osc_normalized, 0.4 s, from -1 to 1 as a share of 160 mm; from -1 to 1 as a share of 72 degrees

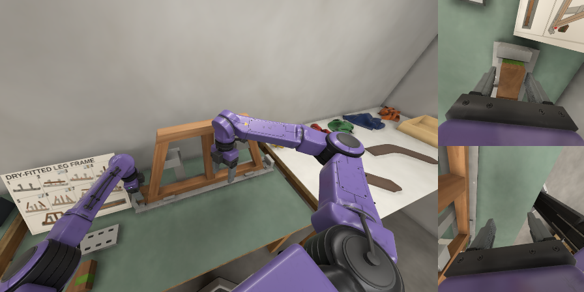R 428 -220 290, -18 13 -98, -93 -33 13, 69. L 649 123 106, 0 0 -100, 99 -15 0, 62. Base. Head -28 42. Camera 124 -39 758, 66 -35 -67, -47 -88 0

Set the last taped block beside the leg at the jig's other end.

[0.000, 0.000, 0.000, 0.000, 0.000, 0.000, -0.46, -0.056, 0.013, 0.247, -0.006, -0.012, 0.008, -0.32, 0.000, 0.000, 0.000, 0.000, 0.000]
